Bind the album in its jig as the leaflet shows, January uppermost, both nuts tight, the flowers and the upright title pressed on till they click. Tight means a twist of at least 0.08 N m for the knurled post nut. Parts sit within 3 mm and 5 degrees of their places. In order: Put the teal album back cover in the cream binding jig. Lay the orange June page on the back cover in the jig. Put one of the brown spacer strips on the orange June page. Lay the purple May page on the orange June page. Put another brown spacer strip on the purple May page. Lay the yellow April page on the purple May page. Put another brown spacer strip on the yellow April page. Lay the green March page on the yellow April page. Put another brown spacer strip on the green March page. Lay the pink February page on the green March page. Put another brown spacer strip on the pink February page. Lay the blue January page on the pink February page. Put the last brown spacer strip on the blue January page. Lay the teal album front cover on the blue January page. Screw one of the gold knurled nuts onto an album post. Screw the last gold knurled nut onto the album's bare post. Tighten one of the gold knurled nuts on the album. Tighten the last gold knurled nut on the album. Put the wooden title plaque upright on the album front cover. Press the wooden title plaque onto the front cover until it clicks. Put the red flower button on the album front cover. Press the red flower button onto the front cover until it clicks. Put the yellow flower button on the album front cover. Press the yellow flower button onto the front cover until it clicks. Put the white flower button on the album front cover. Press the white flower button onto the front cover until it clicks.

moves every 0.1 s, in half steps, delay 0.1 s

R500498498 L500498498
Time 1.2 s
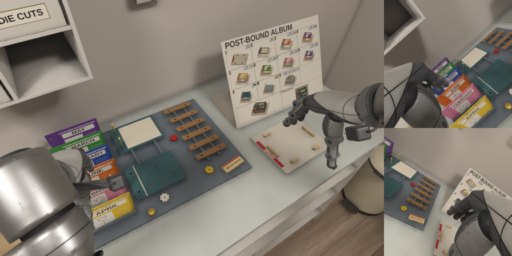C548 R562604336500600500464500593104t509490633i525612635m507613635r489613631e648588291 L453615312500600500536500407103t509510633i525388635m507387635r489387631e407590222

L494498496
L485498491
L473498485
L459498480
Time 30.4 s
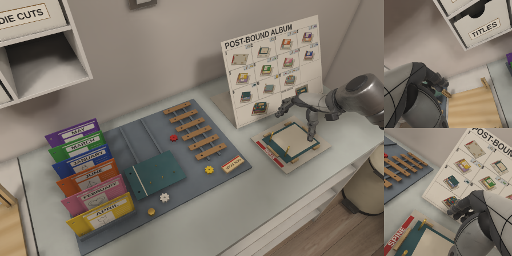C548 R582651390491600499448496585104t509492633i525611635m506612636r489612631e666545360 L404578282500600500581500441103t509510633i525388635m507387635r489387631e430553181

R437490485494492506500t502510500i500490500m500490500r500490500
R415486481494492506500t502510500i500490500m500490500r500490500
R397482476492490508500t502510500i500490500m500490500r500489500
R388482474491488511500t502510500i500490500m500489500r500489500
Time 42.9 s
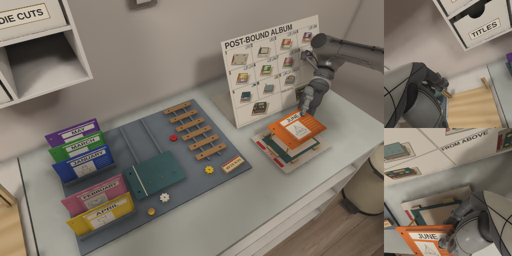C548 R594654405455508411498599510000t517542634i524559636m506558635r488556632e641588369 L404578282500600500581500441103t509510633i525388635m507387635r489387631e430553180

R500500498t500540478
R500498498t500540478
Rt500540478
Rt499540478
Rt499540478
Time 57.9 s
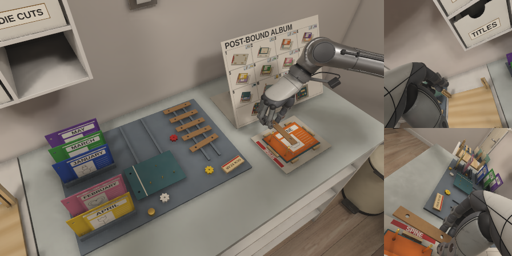C548 R566649392500600498411499455016t516533635i525565636m506566635r488559632e657589357 L404578282500600500581500441103t509510633i525388635m507387635r489387631e430553181

R504500498t500508498
Rt500508498
Rt500508498
Rt500508498
Rt500508498
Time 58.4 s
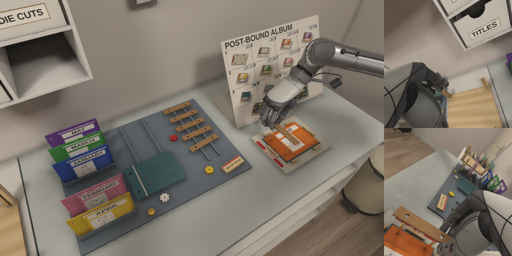C548 R567650392499600499413498450016t516533635i525565636m506566635r488559632e657590357 L404578282500600500581500441103t509510633i525388635m507387635r489387631e430553181

Rt500508498
Rt500508498
Rt500508498
Rt500508498
R500498496t500508498
Rt500508498
Rt500508498
Rt500508498
R500498498t500508498
R500500498t500508498
R500504498500500502500t500508498i499495499
R500508500t500508498
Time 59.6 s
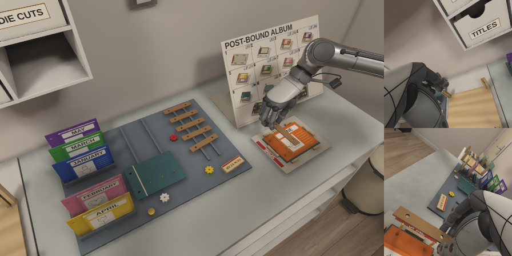C548 R567650392499600499413498450016t516533635i525565636m506566635r488559632e657590357 L404578282500600500581500441103t509510633i525388635m507387635r489387631e430553181

R500510500t500508498
R500514498t500508498
R502516498t500508498
R502516498t500508498
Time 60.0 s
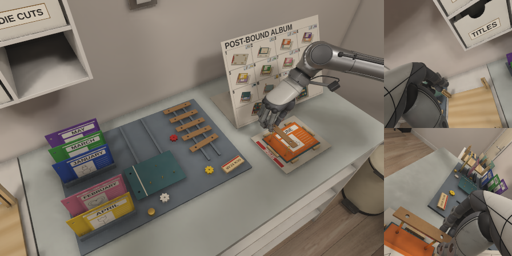C548 R566653392498600499413497450016t516533635i525565636m506566635r488559632e657592356 L404578282500600500581500441103t509510633i525388635m507387635r489387631e430553181

R500514498500500500500t500508498
R500512498t500508498
R500510498t500508498
R500508498t500508498
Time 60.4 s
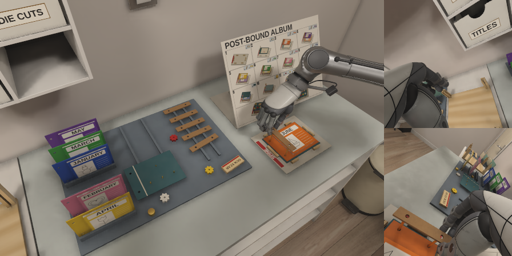C548 R567657393498600498413497450016t516533635i525565636m506566635r488559632e656593356 L404578282500600500581500441103t509510633i525388635m507387635r489387631e430553181

R502506498t500508498
R502504498t500508498
Rt500508498
Rt500508498
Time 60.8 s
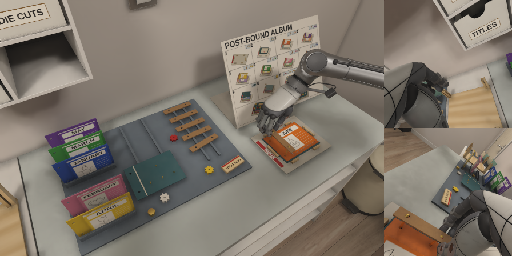C548 R567659393498600498413497450016t516533635i525565636m506566635r488559632e655594356 L404578282500600500581500441103t509510633i525388635m507387635r489387631e430553181

Rt500508498
Rt500508498
R500498498t500508498
R500500498t500508498
R500504498t500508498
R500512498498502502500t500508498
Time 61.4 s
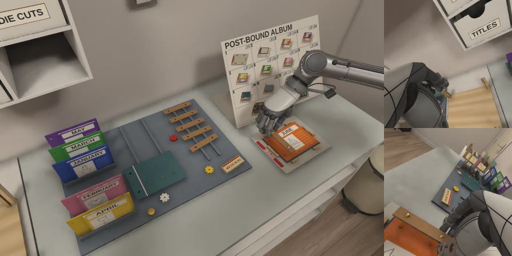C548 R567659393498600498413497450016t516533635i525565636m506566635r488559632e655595356 L404578282500600500581500441103t509510633i525388635m507387635r489387631e430553181

R502518498t500508498
R502522498498500502500t500508498
R500524498t500508498
R500522498t500508498
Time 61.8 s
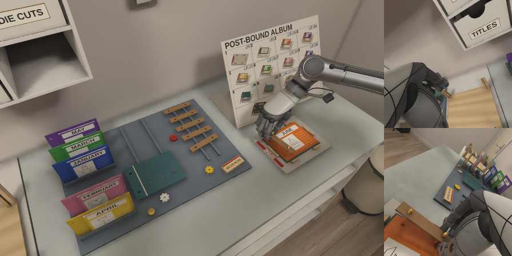C548 R567664392496600497413495451016t516533635i525565636m506566636r488559632e654597355 L404578282500600500581500441103t509510633i525388635m507387635r489387631e430553181

R502516498500500500500t500508498
R502508498t499502500i500499500m500499500
Rt499496501i501504501m500502501
R500498498500500500500t499494501m500503501r500501500
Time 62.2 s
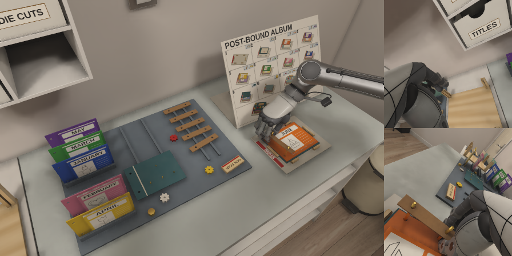C548 R567667393496600496413495451009t517538634i525561635m506564635r488559632e653599354 L404578282500600500581500441103t509510633i525388635m507387635r489387631e430553181

R500496498t499494500i500506500m500504500r500505500
Rt499494500i500508500m500507500r500509499
Rm500505500r500510499
Rt500498500i500504500r500508500
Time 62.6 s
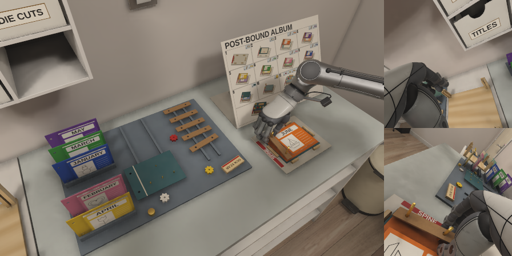C548 R567667393496600496413495451023t515531634i525570636m506571635r488566631e653599354 L404578282500600500581500441103t509510633i525388635m507387635r489387631e430553181

hold
Rt500499500
hold
R502496498
R502494498
R502486498
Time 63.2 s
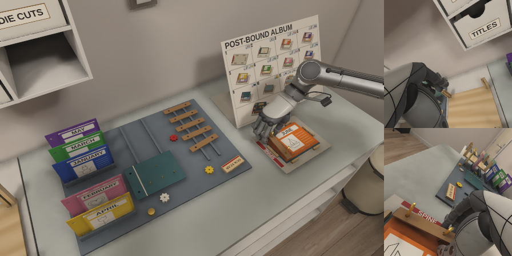C548 R567667393496600496413495451026t515530634i525572636m506572636r488572631e653599354 L404578282500600500581500441103t509510633i525388635m507387635r489387631e430553181

R500476498
R498462498
R494446498498502500500
R480442497494506502500t500501500i500499500m500499500r500499500
